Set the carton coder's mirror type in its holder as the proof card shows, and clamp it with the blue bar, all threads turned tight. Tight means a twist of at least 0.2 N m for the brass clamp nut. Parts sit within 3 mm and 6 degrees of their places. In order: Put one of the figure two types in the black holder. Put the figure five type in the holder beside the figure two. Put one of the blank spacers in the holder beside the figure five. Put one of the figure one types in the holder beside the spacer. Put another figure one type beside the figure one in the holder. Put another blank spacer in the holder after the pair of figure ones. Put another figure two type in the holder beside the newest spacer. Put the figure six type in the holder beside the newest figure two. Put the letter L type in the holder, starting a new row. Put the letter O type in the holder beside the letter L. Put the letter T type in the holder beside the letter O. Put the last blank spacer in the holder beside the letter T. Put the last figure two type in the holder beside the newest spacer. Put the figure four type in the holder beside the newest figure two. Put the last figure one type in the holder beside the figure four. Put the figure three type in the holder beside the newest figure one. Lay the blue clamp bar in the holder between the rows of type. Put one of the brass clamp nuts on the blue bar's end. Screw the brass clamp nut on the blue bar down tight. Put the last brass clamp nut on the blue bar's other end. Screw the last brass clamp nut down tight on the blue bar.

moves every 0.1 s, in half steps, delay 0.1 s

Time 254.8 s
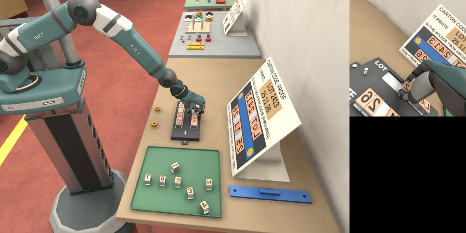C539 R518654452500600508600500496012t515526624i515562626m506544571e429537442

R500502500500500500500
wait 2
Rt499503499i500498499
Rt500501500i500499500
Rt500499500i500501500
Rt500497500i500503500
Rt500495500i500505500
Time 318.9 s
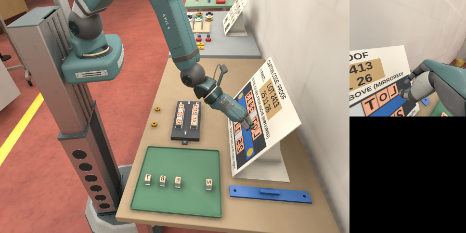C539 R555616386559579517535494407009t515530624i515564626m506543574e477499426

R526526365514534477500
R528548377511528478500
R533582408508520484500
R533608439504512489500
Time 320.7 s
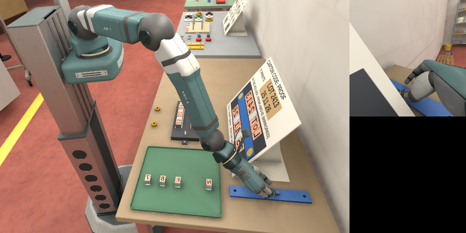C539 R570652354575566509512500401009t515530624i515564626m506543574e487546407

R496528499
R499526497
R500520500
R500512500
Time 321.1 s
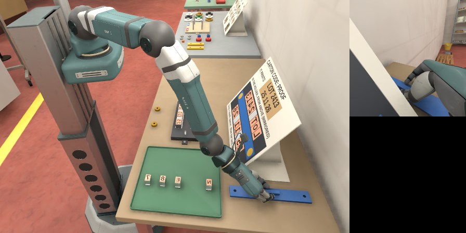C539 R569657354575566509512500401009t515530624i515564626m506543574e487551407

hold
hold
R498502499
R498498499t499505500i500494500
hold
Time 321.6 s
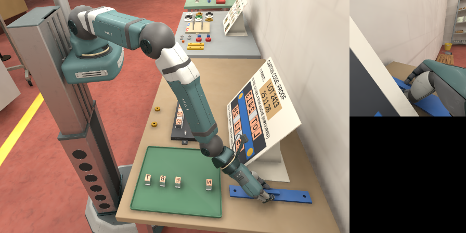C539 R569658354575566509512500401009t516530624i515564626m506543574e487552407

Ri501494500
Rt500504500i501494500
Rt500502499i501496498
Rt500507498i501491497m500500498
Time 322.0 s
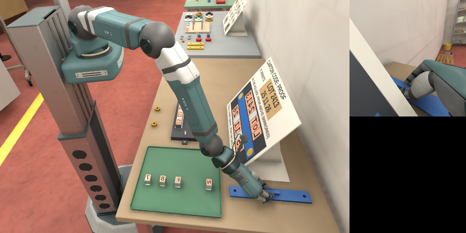C539 R569658354575566509512500401003t515534625i516559626m506543574e487551407

Rt501512496i502487495m500500497
Rt501513496m500500497
Rt501513496i502487496m500500497
Rm500500497
Rm500500497
Ri502488495m500500497
hold
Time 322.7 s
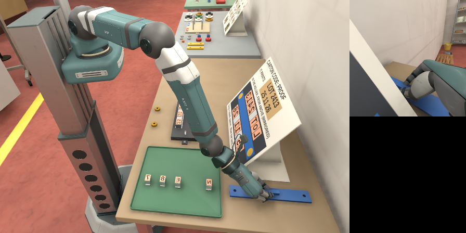C539 R569658354575566509512500401001t515534624i516556626m507544568e487551407

Rt501514496m500500497
hold
Rm500500497
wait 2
Rt501513496m500501499
R502498501
R502496501
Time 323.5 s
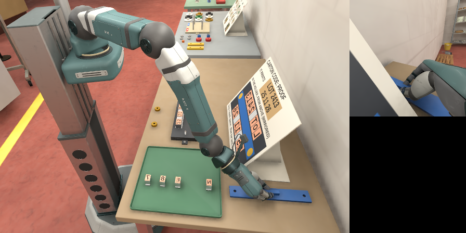C539 R569658354575566509512500401001t515535624i516557625m507544563e487551407

hold
R499494502
R499492502
R500492500
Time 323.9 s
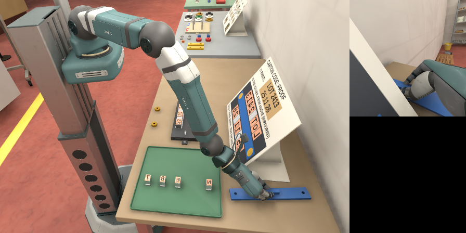C539 R569657354575566509512500401001t514535624i516557625m507545563e487551407

R500494500
hold
hold
Rt504512496
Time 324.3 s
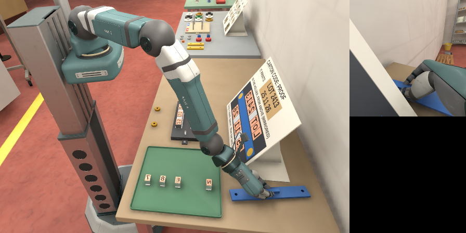C539 R569656354575566509512500401001t514535624i516557625m507545563e487550407

R498496499
R498486499
R500472500
R500454500
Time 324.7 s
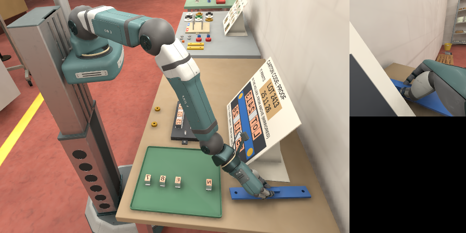C539 R569655354575566509512500401001t514535624i516557625m507545563e487549407

R494440498500500500500
R472444491500504500500
R444458486500508500500
R406478496500510500500
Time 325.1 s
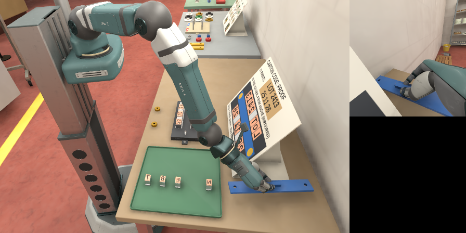C539 R565644353575566507510500400001t515535624i516557625m507545563e485539407

R379492510500512500500
R366500523502514501500
R364500529502514501500
R365500533500514500500
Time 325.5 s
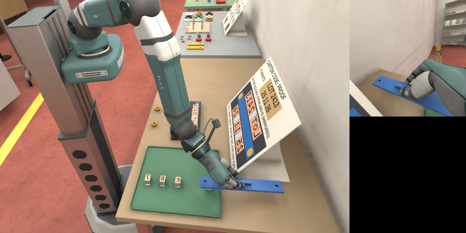C539 R540642355575566501501500400001t515535624i516557625m507545563e479528403

R370500541500512500500
R391502563500508500500
R418502589500500500500
R458502615500490500500t504512496i502488496
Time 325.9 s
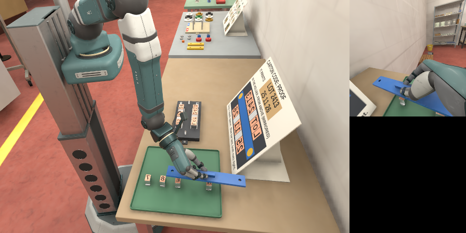C539 R516642365575566495494500400001t515535624i516557625m507545563e473522400

R493500630500480500500
R516500638500474500500
R522502638500472500500
R525502635501470498500
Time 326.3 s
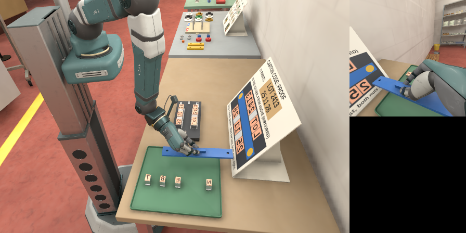C539 R514642391575566505507499400001t516536624i516558626m507545563e479523406

R524502632503468499500
R525500628502468501500
R524500624500468500500
R522500619501468498500
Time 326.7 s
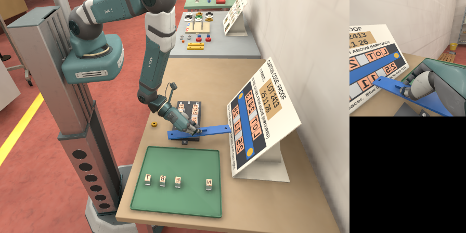C539 R518642417572566521528500404001t516536624i516558626m507545563e490525419

R522500617501468498500
R521500614502468501500
R522500613502468501500
R520500612500468500500
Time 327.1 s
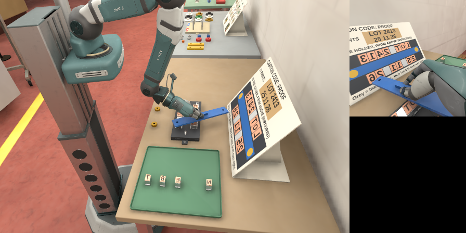C539 R522642440566566536548500412001t516536624i516558626m507545563e497526435

R520500612500468500500
R520500612500468500500
R522500613503470499500
R521500614503470499500
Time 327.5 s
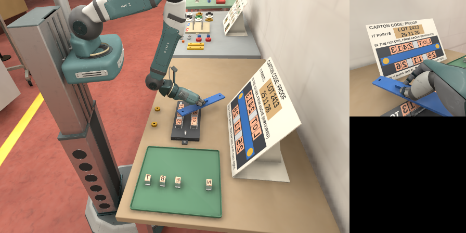C539 R525643463556566550566500425001t516536624i516558626m507545563e501526453

R524500618500468500500
R531502622500468500500
R539504624500470500500
R550508622500472500500
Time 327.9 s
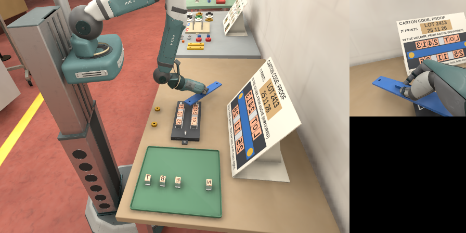C539 R531643487544566561581500441001t516536624i516558626m507545563e500525470

R559512614500476500500
R555518590502484501500
R541524562502490501500
R525530533500494500500
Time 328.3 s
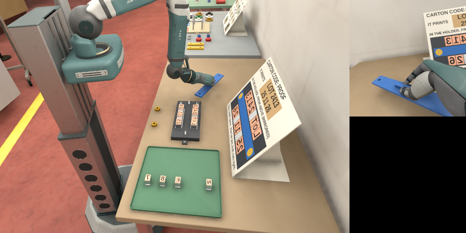C539 R541647508535566567589500454001t516536624i516558626m507545563e498526484

R514532515
R504534506
R500534500
R499524497
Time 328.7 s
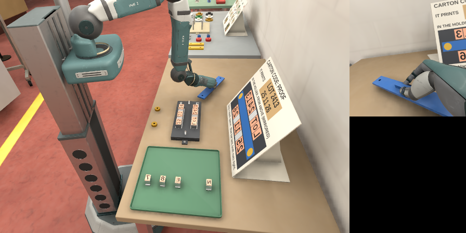C539 R544654511534566567590500455001t516536624i516558626m507545563e499532486

R501512498
hold
hold
hold
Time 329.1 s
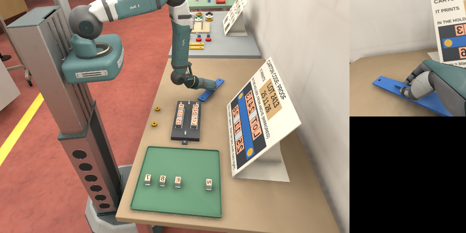C539 R544656511534566567589500455001t516536624i516558626m507545563e499536487

R500498500495498503500
R500498500487494506500
R501496503480488508500
R503494503475486511500
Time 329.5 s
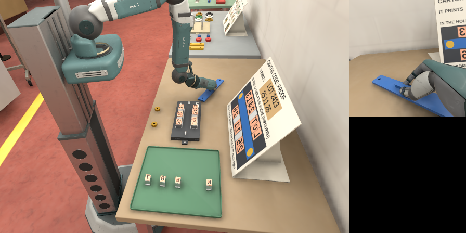C539 R544656511530570564591500458001t516536624i516558626m507545563e499534486

R503494503473482512500
R503494503473480510500
R503494503472480508500
R503494503474478508500
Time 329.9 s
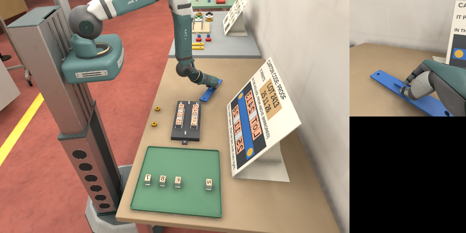C539 R544656511517583553595500470001t516536624i516558626m507545563e497527486

R503494503475478506500
R501496503475476506500
R501498503478478503500t500511496i502487495
R501498503484484503500
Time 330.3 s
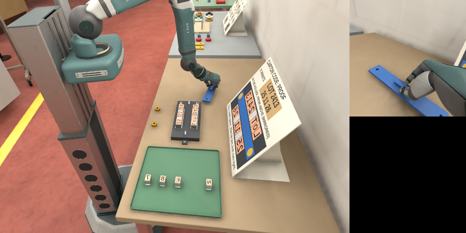C539 R544656511506592538599500486001t517535624i516558626m507545563e496523486

R501502503491490501500
R501506503t501509498i502491497
R498508499t501503499i501497499
Rt501499500i500501500
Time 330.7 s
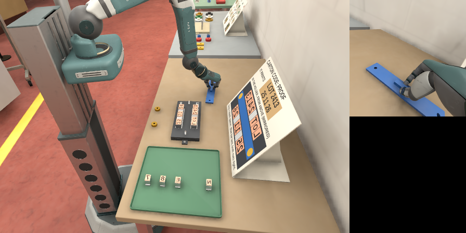C539 R544657512503594533600500492002t516534624i516557625m507545563e495522487

Rt500497500i499504500
R500500500t499502500i500498500m500499511
Rt499508498i501492498m500499510
R500502500t500513497i502487496m500500504
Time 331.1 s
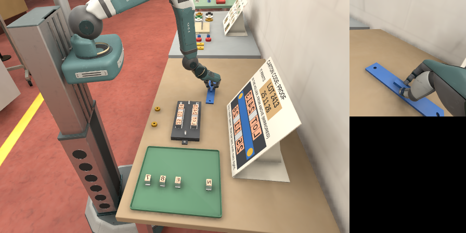C539 R544657512503594533600500492003t516533624i516558626m507543569e496523487

Rt500514496i502487495m500500497
hold
Rm500500497
Rm500500497
Rm500500497
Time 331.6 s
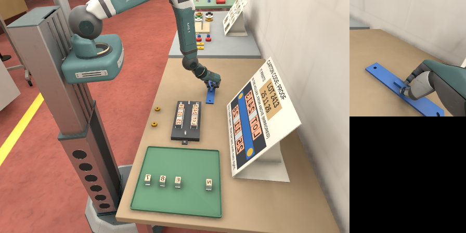C539 R544657512503594533600500492000t516535624i516557625m507544568e496523487

hold
R500500500m500500497
R500498500
hold
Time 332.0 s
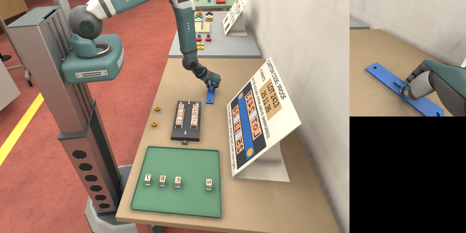C539 R544657512503594533600500492000t516535624i516557625m507544564e496523487

Rt501513496m500501499
R500496500
R500494500
R500492500
R500492500
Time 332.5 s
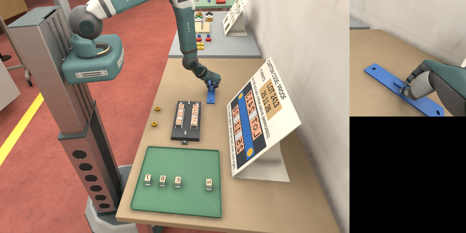C539 R544657512503594533600500492001t516535624i516557625m507545563e495522486

hold
hold
hold
R500498500496496501500
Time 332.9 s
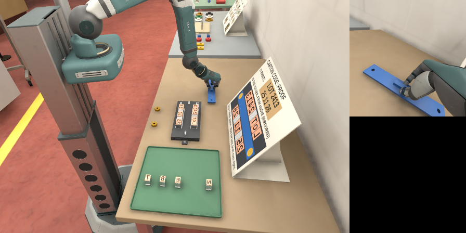C539 R544656512503594533600500492001t515535624i516557625m507545563e495522486

R500496500491490501500
R501496503485482499500
R501498504479474499500
R501496504477472499500
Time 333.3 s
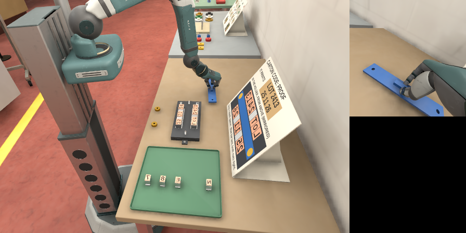C539 R544656512500596528600500499001t515535624i516557625m507545563e495521487

R501496504477472499500
R501496504480472498500
R501498504480470496500
R499498504481470494500
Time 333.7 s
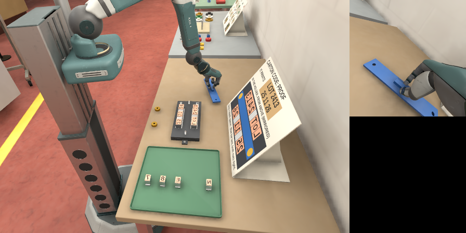C539 R544656512497599512598500519001t516535624i516557625m507545563e494520487

R499498504481470494500
R499498504483476494500
R499498504487480496500
R499502502
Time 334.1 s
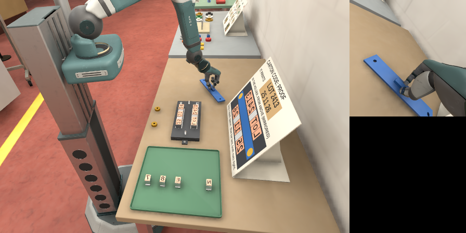C539 R544656512501600498592500538001t516535624i516557625m507545563e493519488

R500508500t501510497i501491497
Rt500503499i500497499
R498504499t500499500i500501500
R498502499t500497500i500503500
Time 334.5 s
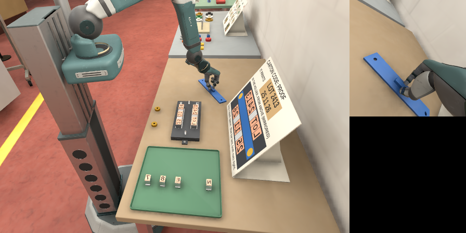C539 R544657512502600495590500543002t516534624i516557625m507545563e494520489

Rt500506499i501495499m499499511
Rt500511497i501490497m499499508
Rt501515495i502486495m500500503
Rt501514496m500500497
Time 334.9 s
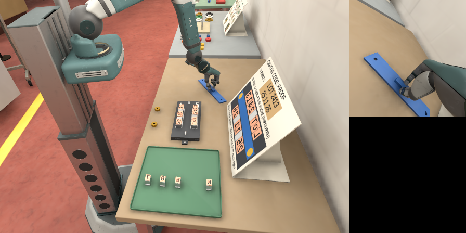C539 R544657512502600495590500543001t516535624i516558625m506543570e494520489

Rt501513496
Rm500500497
Rm500500497
hold
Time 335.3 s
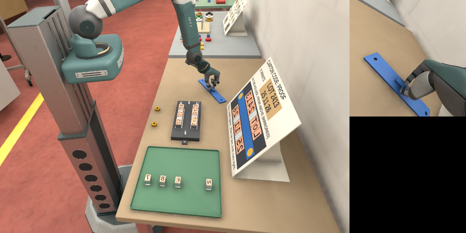C539 R544657512502600495590500543000t516535624i516557625m506544567e494520489

Rm500500497
R500498500
hold
Rm500501499
R500496500
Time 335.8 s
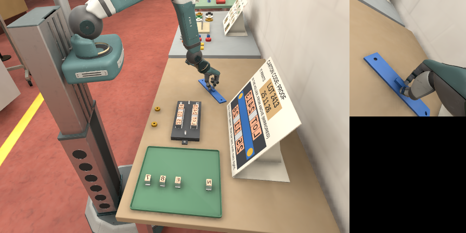C539 R544657512502600495590500543000t516535624i516557625m507544563e494520489

R500494500
R500494500
R500492500
hold
